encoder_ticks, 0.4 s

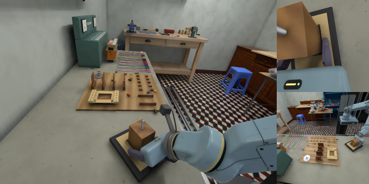R joints -30 64 -36 87 139 -27 123, 720 -39 36, 44 -65 -62, -83 -56 -1, 69. Torso joints 501. Base. Camera 811 240 377, -11 -85 -51, -99 7 9
1705,2774,1635,3041,3635,1744,3444,69,501,0,0,2048

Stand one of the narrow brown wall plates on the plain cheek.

1699,2704,1646,3068,3641,1707,3417,69,501,0,0,2048
